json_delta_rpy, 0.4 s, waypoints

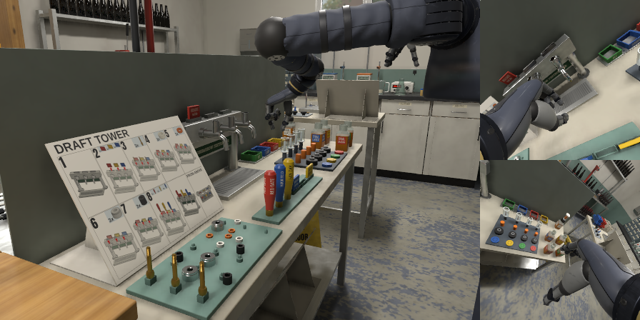R 420 -379 1226, 0 0 -100, 100 0 0, 96, tips 15 -12 123, 21 106 124, 4 106 125, -13 107 122, -28 104 102. L 552 174 1024, 4 2 -100, -92 -38 -5, 9, tips 15 -29 124, 15 -64 126, 6 -43 75, -10 -40 66, -21 -39 60. Base. Camera -282 1059 1233, 73 -63 -26, -65 -76 0

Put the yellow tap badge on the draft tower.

{"right": {"position": {"x": 0.1, "y": -0.1, "z": 0.0}}, "left": {"position": {"x": -58.0, "y": -105.7, "z": -115.7}, "rotation": {"roll": -0.5, "pitch": 1.7, "yaw": -0.4}, "thumb": {"thumb_x": 0.1, "thumb_y": 0.2, "thumb_z": 0.0}, "index": {"index_x": -0.2, "index_y": -0.7, "index_z": 0.0}, "middle": {"middle_x": -0.1, "middle_y": 0.1, "middle_z": 0.0}, "ring": {"ring_x": -0.1, "ring_y": 0.0, "ring_z": -0.1}, "little": {"little_x": -0.3, "little_y": 0.0, "little_z": -0.7}}}
